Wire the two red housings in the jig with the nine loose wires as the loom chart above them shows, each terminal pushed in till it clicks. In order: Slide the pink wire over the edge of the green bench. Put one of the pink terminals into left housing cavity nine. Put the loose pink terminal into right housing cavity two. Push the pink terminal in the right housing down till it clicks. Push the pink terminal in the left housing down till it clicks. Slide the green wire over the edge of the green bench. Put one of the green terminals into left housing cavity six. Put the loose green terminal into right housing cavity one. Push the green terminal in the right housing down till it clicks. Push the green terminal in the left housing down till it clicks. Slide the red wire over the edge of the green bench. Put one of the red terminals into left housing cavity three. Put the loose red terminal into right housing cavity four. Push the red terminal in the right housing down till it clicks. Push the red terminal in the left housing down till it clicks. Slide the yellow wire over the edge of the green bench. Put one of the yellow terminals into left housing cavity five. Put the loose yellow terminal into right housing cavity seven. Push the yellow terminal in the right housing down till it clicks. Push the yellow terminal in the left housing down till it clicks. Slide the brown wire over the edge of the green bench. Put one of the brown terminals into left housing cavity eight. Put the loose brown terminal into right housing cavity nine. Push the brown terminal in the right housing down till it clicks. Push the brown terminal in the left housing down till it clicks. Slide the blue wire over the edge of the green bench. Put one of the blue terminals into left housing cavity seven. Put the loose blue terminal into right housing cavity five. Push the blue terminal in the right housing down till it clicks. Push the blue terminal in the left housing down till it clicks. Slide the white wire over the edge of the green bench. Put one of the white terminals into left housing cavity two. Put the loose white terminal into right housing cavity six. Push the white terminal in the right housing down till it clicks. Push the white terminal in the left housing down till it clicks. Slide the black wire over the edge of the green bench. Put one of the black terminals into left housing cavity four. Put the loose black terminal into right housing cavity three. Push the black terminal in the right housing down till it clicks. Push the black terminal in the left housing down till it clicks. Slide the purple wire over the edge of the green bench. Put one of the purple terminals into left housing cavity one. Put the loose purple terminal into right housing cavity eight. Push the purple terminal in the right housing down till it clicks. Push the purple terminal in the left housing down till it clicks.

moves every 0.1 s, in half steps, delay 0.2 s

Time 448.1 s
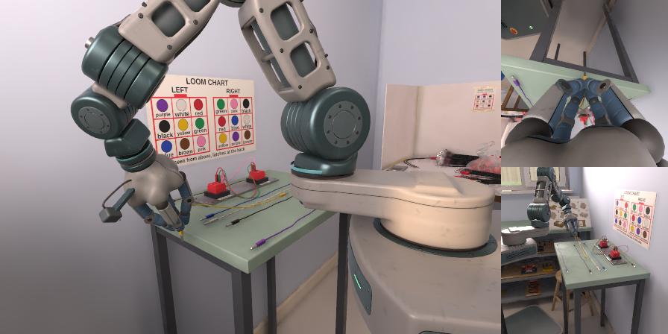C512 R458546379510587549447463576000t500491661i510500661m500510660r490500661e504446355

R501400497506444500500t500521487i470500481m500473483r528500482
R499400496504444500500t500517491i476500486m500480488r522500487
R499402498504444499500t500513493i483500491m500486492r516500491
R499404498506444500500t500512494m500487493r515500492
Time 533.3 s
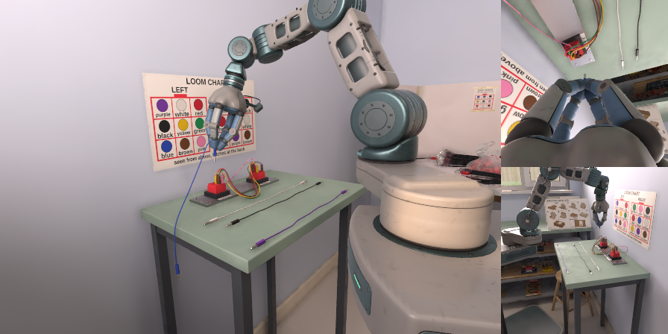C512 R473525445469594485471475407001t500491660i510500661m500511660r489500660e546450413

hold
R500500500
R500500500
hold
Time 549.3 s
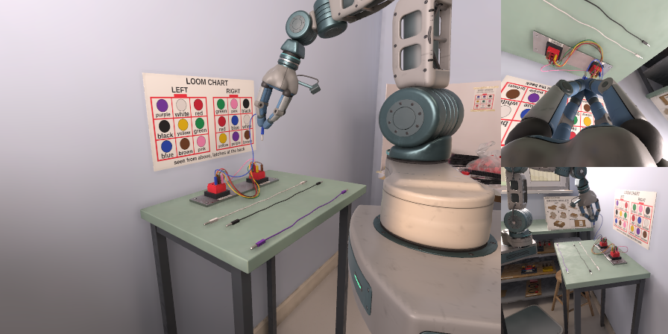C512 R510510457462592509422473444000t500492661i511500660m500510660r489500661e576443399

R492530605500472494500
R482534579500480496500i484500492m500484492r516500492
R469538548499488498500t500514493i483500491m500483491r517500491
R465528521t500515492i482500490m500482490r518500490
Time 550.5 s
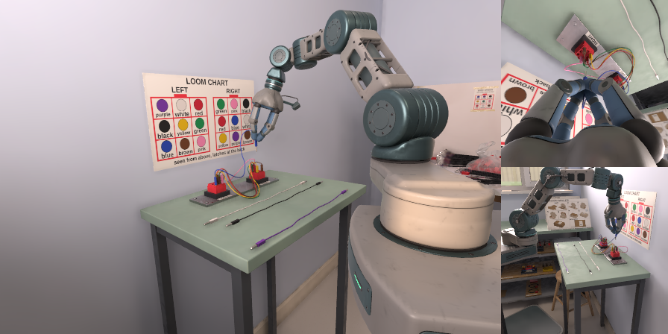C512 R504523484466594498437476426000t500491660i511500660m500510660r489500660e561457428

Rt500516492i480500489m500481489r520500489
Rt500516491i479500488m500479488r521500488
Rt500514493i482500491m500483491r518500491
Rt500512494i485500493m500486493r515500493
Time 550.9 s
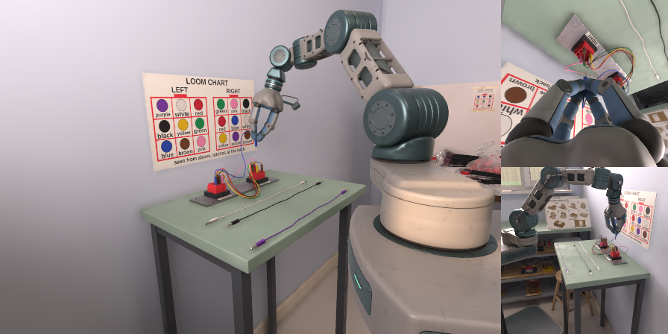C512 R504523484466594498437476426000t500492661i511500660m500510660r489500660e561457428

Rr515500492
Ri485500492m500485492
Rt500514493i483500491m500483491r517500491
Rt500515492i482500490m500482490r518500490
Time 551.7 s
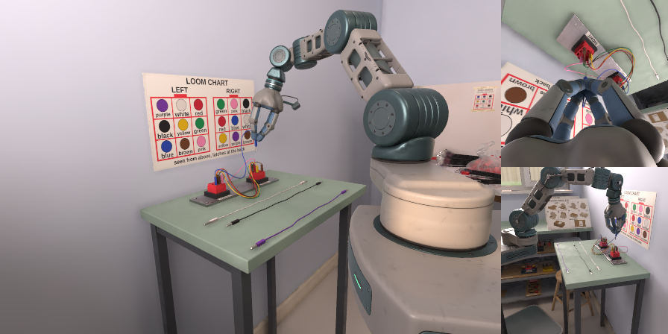C512 R504522484466594498437476426000t500492661i511500660m500510660r489500660e561457428

hold
Ri485500492r515500492
Rt500513493i484500491m500484491r516500491
Rt500514492i482500490m500483490r518500490
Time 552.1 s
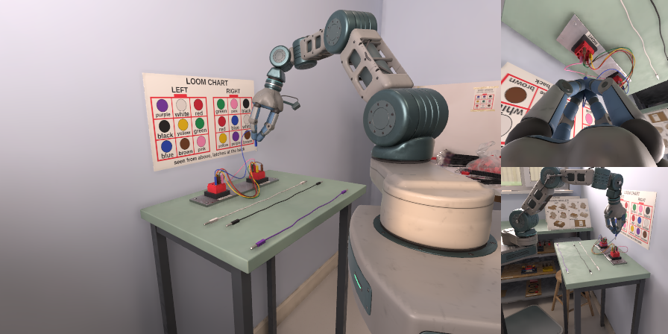C512 R504523484466594498437476426000t500491661i511500661m500510661r489500661e561457428

Rt500515492i481500490m500481490r519500490
Rt500513494i485500492m500485492r515500492
Rt500512494
hold
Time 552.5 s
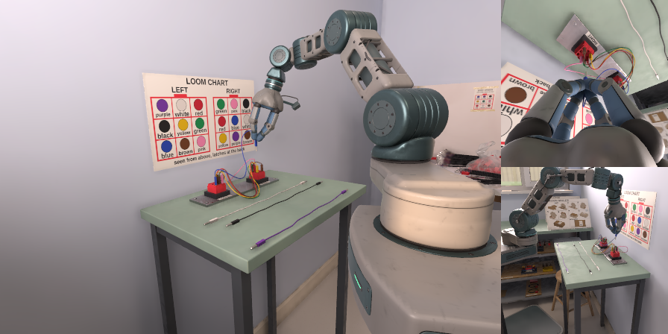C512 R504523484466594498437476426000t500492660i511500660m500510660r489500660e561457428

hold
hold
hold
hold
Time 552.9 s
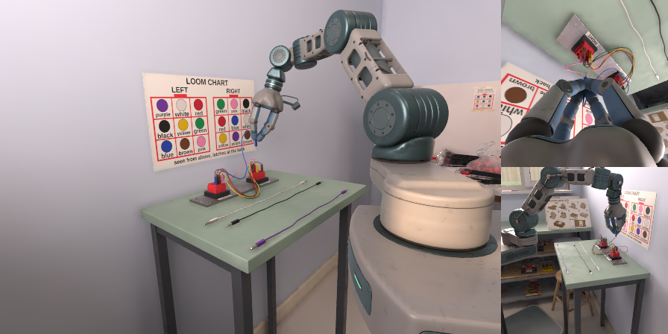C512 R504523484466594498437476426000t500492661i511500660m500510660r489500660e561457428

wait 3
R501524508499500503500
R504548516
R503550514499500503500
R501540504
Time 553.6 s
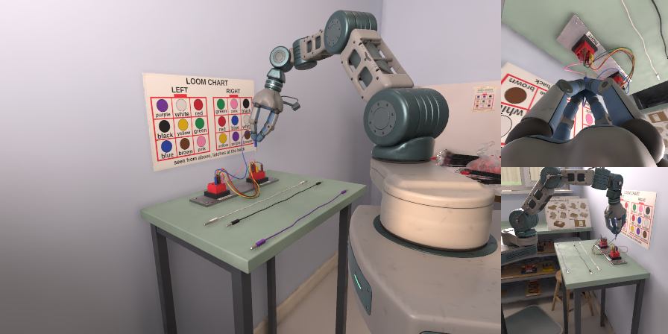C512 R504526485465594497437475426000t500492661i511500660m500510660r489500660e561459430

R500536500
R499534498
R500528496
R499518492
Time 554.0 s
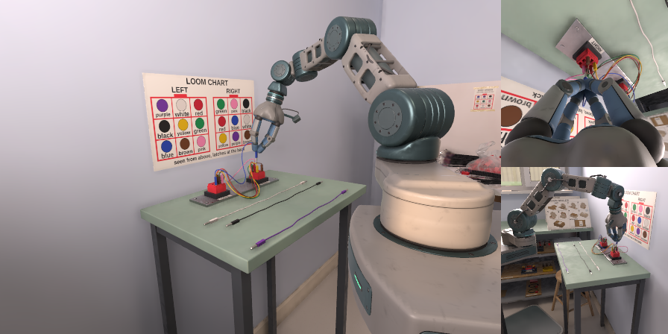C512 R504535487464593497438474426000t500492661i511500660m500510660r489500660e562460431

R500512494
R500512494
R500510496
R499510498
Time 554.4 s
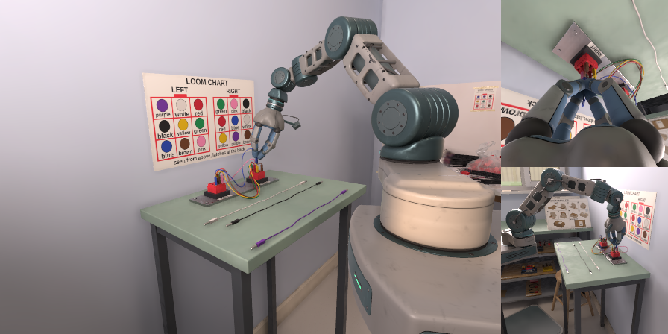C512 R504539485464593497437474426000t500492661i511500660m500510660r489500660e562460430

R500512500
R500514500
hold
R500510500i489500494
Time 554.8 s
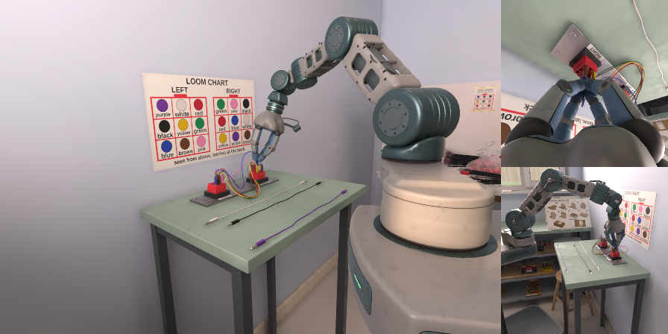C512 R504541485464593497438474426000t500493660i509500660m500510660r489500660e562460430

R500510500
hold
hold
hold
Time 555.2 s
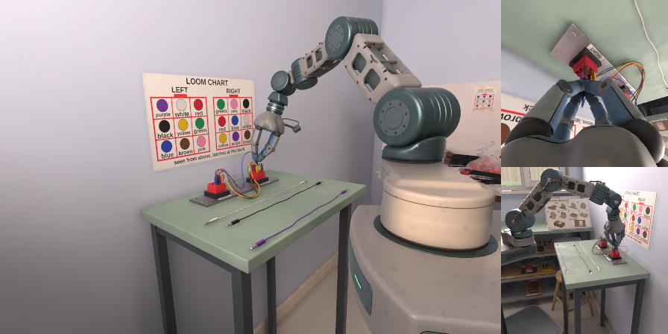C512 R504541485464593498438474426000t500493660i507500659m500511660r488500660e562460430

R501498502
R501490502
R499490498
R498494494
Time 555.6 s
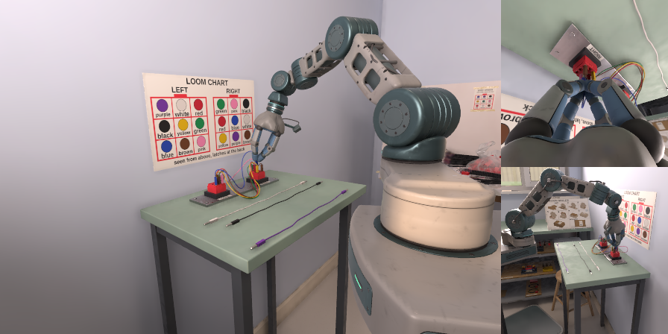C512 R504541485464593497438474426000t500492660i508500659m500511661r489500660e562460430

R499500496
R500506500
R500508500
R500508500
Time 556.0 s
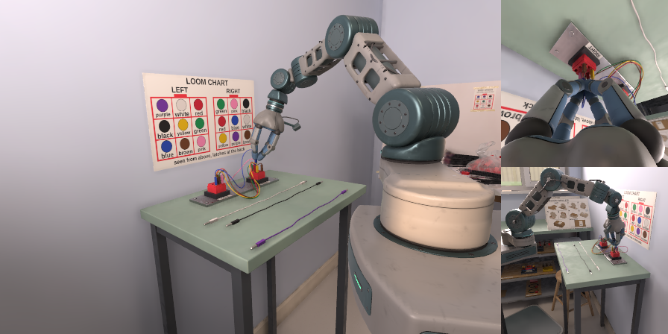C512 R504540484464593497437474426001t500491661i509500660m500511660r489500660e562460429

R500508500
R500510500
hold
R499510498
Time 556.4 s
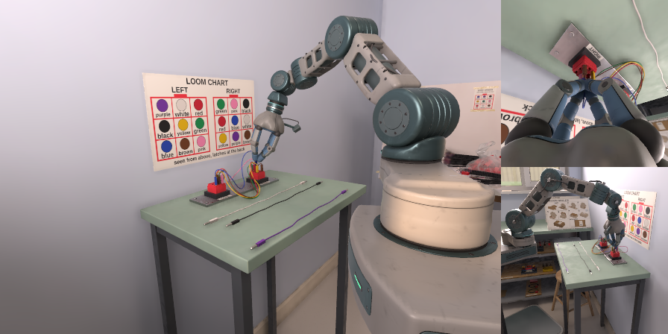C512 R504541485464593497438474426000t500493660i509500659m500510660r490500660e562460429

hold
hold
hold
R498498501
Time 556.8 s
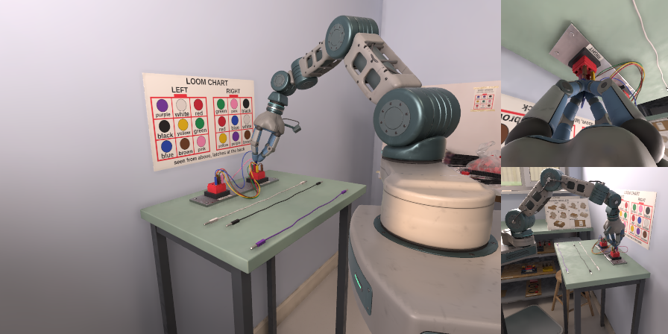C512 R504541484464593498438474426000t500493660i507500659m500511660r489500660e562460429

R500490500
R504492499
R509494497
R508500497
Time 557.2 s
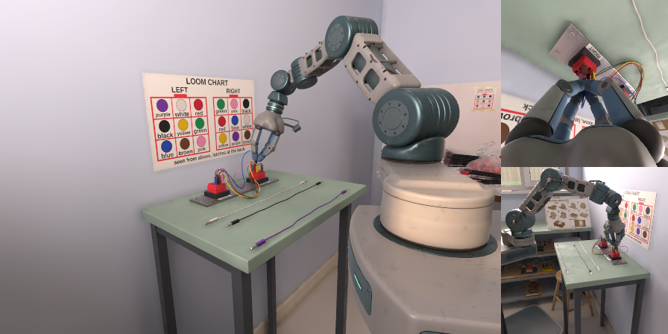C512 R504540484464593497438474426000t500492660i509500659m500511660r489500660e562460429

R502504499
Rr514500493
hold
hold
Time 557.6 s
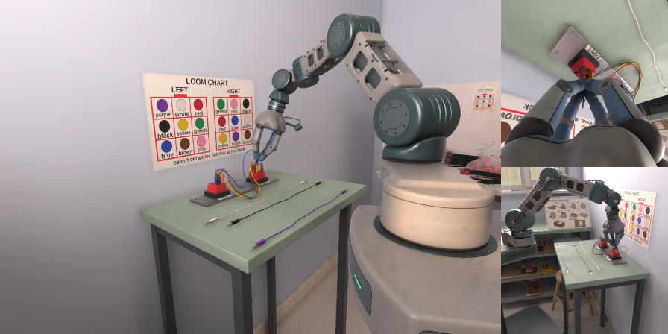C512 R505540484464593497438474426000t500492660i510500660m500511660r490500660e563459429

R501498508
R504496516
R503496514
hold
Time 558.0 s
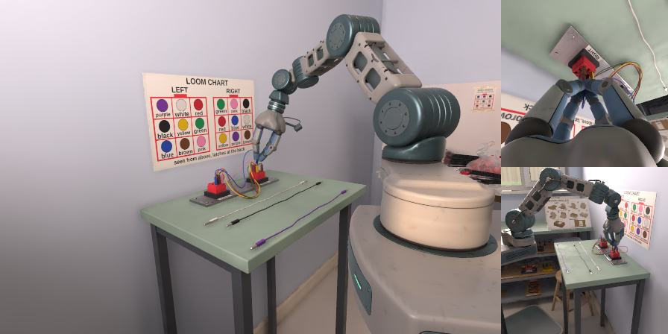C512 R506540486464593497437474427000t500492661i510500660m500511660r490500660e563460430

R500500500
hold
R500500500500502500500
R496500501492512496500
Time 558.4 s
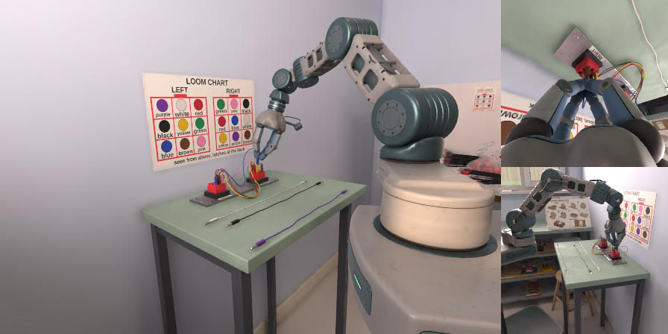C512 R506540486464593497437474426000t500492661i510500660m500511660r490500660e563461430

R495500504485524493500
R495504508479532489500
R496504508476536487500
R496504506479534489500
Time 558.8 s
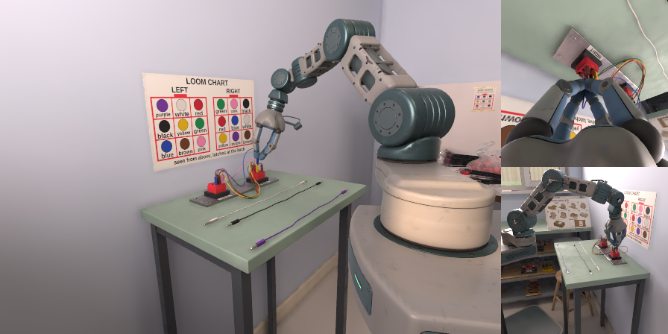C512 R505540487467594494428471437000t500492661i510500660m500511660r490500660e559462434

R495502504482528492500
R497502499490516495500
R500502494
R501500491
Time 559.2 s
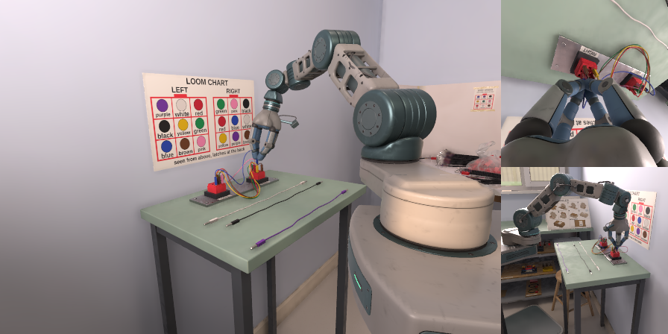C512 R504540488472595487414469459000t500492661i510500660m500511660r490500660e554466438

R500498494500500500500
hold
R499500498
hold
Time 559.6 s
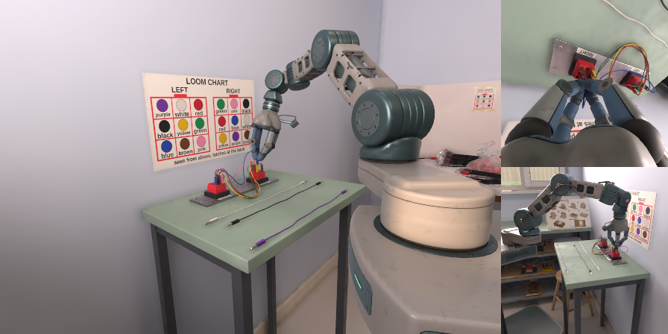C512 R504541487472595487414469460000t500492661i510500660m500511660r490500660e554465437

hold
hold
R499500498
R499500496
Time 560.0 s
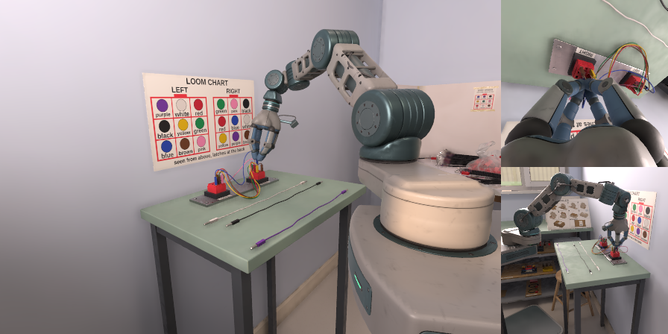C512 R504541487472595487414469460000t500492661i510500660m500511660r490500660e554465437

R499502496
R499506498
R499508498
R499510498
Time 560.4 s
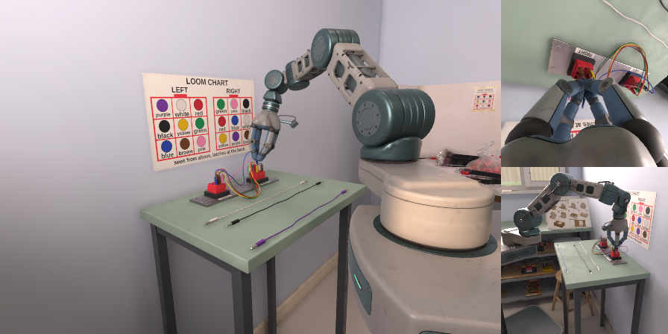C512 R504541486472595487414469460000t500492661i510500660m500511660r490500660e555465437

hold
hold
hold
R500504496
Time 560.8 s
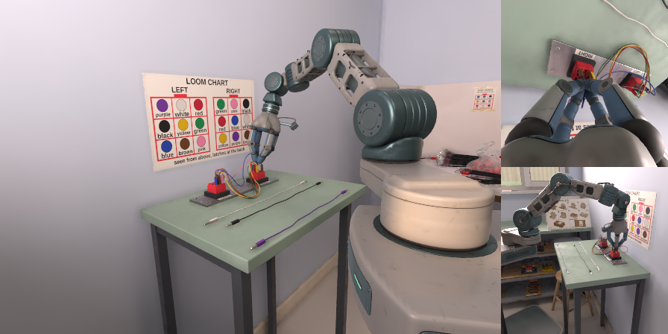C512 R504543486472595487414469460000t500492661i510500660m500511660r490500660e555465436

R500508494e506504500
R498512494
R499514496m500485493
R499512496t500505496i492500495m500492495r507500495
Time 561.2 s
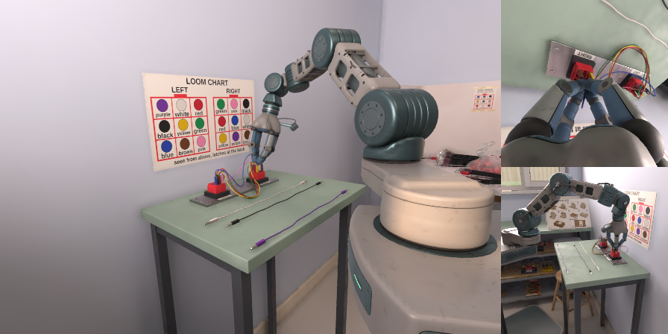C512 R504544485472595487414469460000t500492660i510500660m500511660r490500660e556465436

Rt500493498i504500497m500504497r496500497
R500506496t500484498i512500497m500512497r488500497
Rt500484498i512500498m500513497r487500498
R504500499t500483500m500511499r487500499
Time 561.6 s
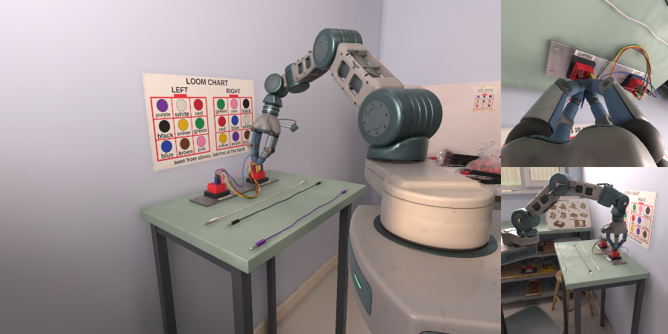C512 R504544485472595487414469460003t500491658i512500658m500513659r488500658e555465436

Rt500484502m500505500r488500500
R504500500t500486503r491500501
R503502501t500491503r494500501
Rt500502501m500499500
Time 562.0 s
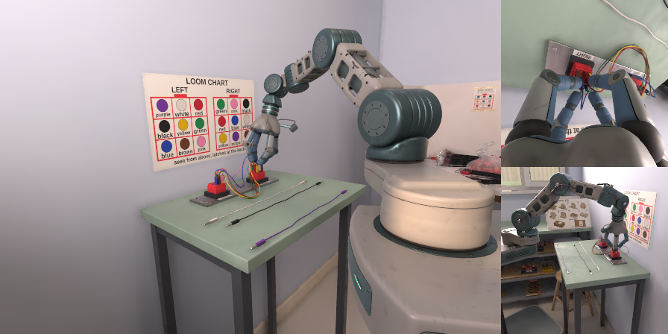C512 R504544485472595487414469460033t500472656i523500657m500524657r474500656e556465436

R500498500t500506500r499500501
Rt500506500r503500501
Rr505500500
R500496500t500493500i508500500m500508500r496500500
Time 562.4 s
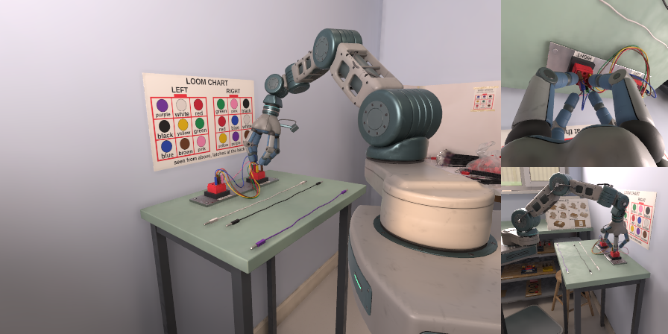C512 R504544485472595487414469460030t500474657i523500657m500524657r472500657e556465436

R500488500r494500500
R495482498
R490480495500502500500r497500500
R482484492
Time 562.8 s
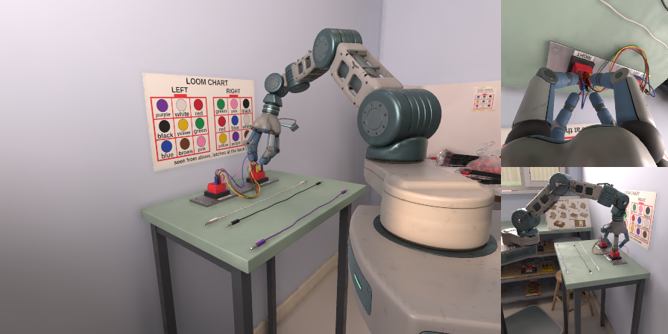C512 R504542485472595487414469460043t500469657i530500657m500530657r469500658e555464436

R475492490500504500500
R473498491500504500500r501500500
R479500491
R485500493500502500500
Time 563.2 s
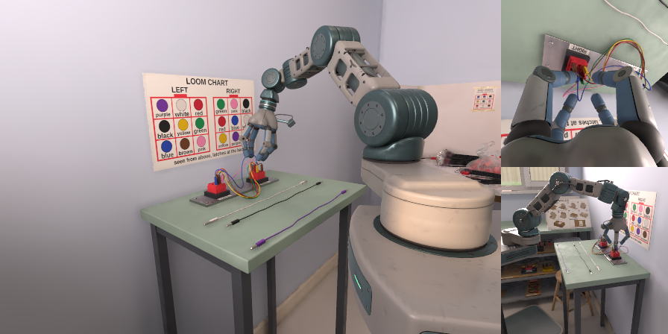C512 R500540483472595488413469462044t500468657i531500657m500531657r468500657e553463434

R488502496
R490506495
R492508496
R495510498
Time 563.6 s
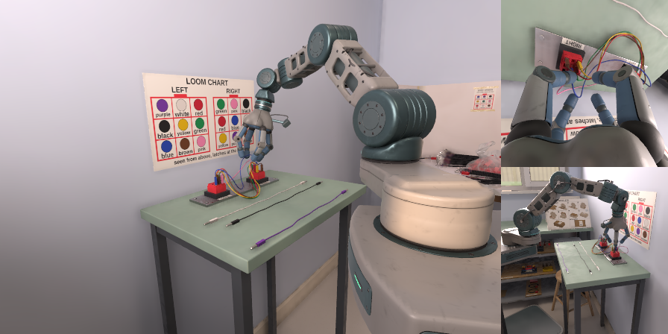C512 R497540482472595488412469463044t500468657i531500657m500531657r469500657e551463434

R497514499
R500518500
R502522499
R502530499
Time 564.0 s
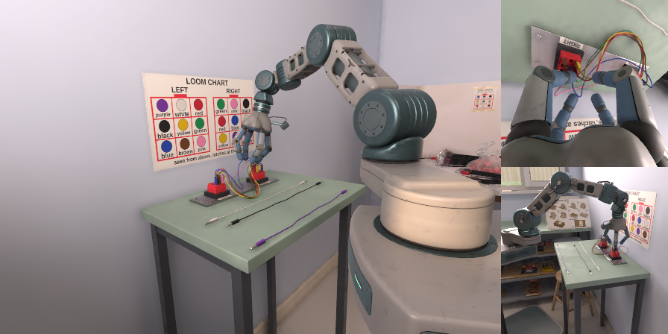C512 R496542481472595488412470463043t500469657i531500657m500531657r469500657e551463434

R501536497t500496503
R498538494t500493504
R495534491t500488506
R492532495t500484508
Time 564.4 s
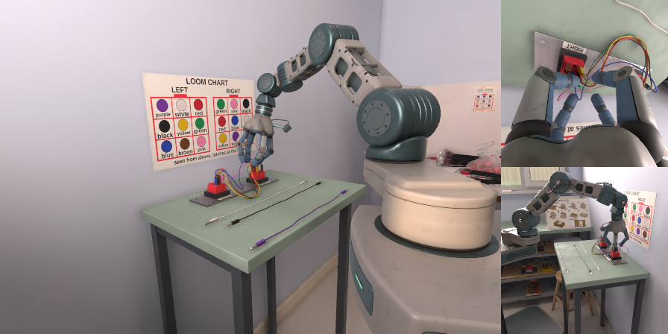C512 R499544482472596490412470463034t500478653i531500657m500531657r469500657e552463433

R489532500t500481509
R488532502t500479509
Rt500476510
R488532502t500473510
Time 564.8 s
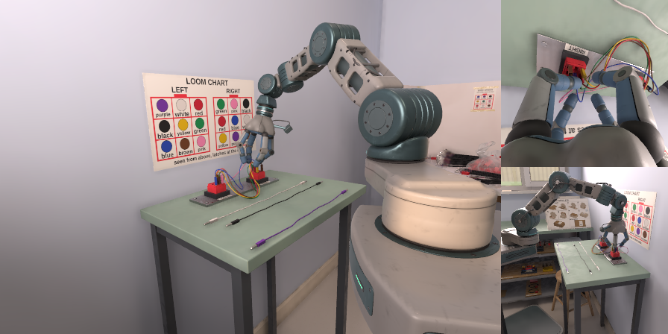C512 R499545482473596490412471463032t500480652i531500657m500531657r469500657e552463434

Rt500471510
Rt500469510
R488526502t500468509
R491512503t500467509
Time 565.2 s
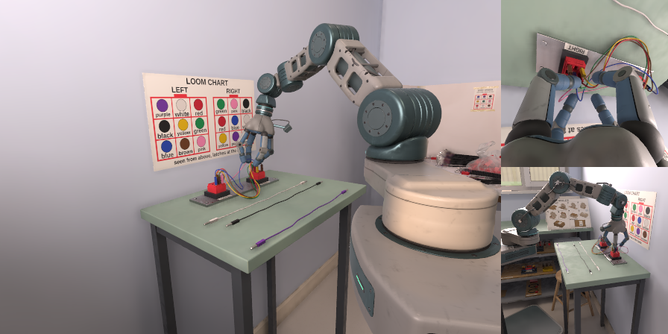C512 R499544482473596490412471463034t500478654i531500657m500531657r469500657e552463434

R492492503t500467507
R498466507497502503500t500470506
R496452495500512500500t500477503
R487444471506530493500t500490500
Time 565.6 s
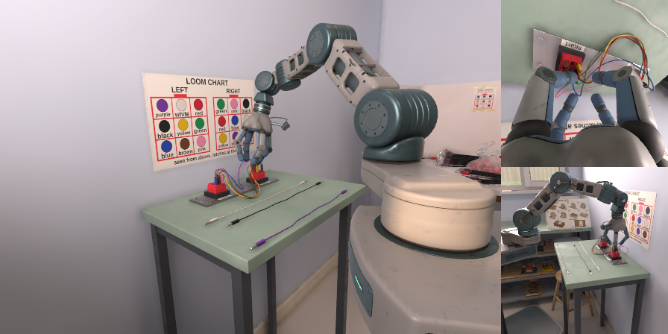C512 R496540482473595488412470463058t500455662i531500657m500531657r469500657e550463433

R465456445508544486500t500515497
R453478436508554482500t500523496
R450490433510558481500t500520496e470464424
R454492432512558481500t500511497
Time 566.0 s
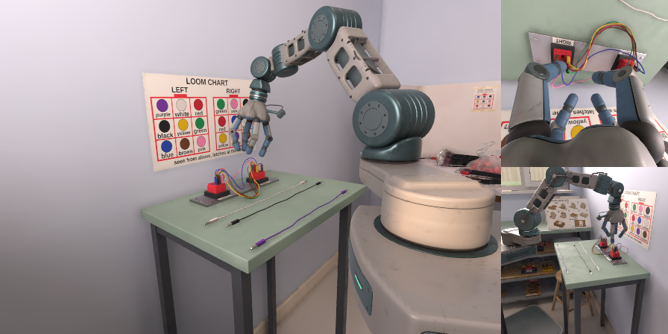C512 R492531475477597498404477485060t500453661i531500657m500531657r469500657e548452419

R455492431511560479500
R452494434509560479500
R450494435511560479500
R452496434511560479500
